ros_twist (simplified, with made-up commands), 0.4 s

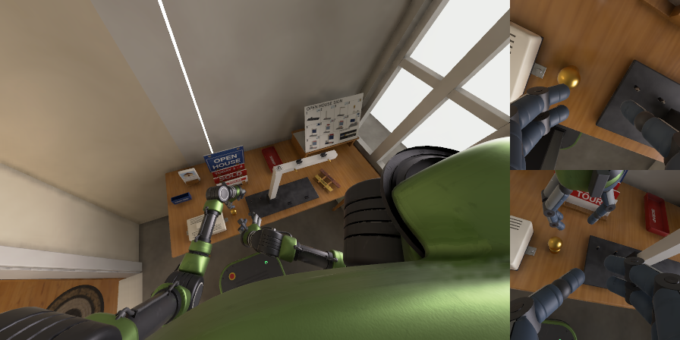R 318 -72 935, 73 -14 -67, 18 -90 39, 20, tips 0 -19 146, 12 17 147, -12 18 147. L 462 -48 836, 4 -4 -100, 36 -93 5, 50, tips 0 34 145, 12 -33 146, -12 -33 146. Base. Camera 97 -24 1723, 50 -18 -85, -34 -94 0

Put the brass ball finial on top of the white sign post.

right_twist: {linear: {x: 0.000, y: 0.000, z: 0.000}, angular: {x: 0.00, y: 0.00, z: 0.00}}
right_gripper: {position: 0.020}
right_thumb: {thumb_x: 0.000, thumb_y: 0.000, thumb_z: 0.000}
right_index: {index_x: 0.000, index_y: 0.000, index_z: 0.000}
right_middle: {middle_x: 0.000, middle_y: 0.000, middle_z: 0.000}
left_twist: {linear: {x: -0.025, y: 0.050, z: -0.054}, angular: {x: 0.04, y: 0.06, z: 0.23}}
left_gripper: {position: 0.050}
left_thumb: {thumb_x: 0.000, thumb_y: 0.000, thumb_z: 0.000}
left_index: {index_x: 0.000, index_y: 0.000, index_z: 0.000}
left_middle: {middle_x: 0.000, middle_y: 0.000, middle_z: 0.000}
cmd_vel: {linear: {x: 0.000, y: 0.000}, angular: {z: 0.000}}
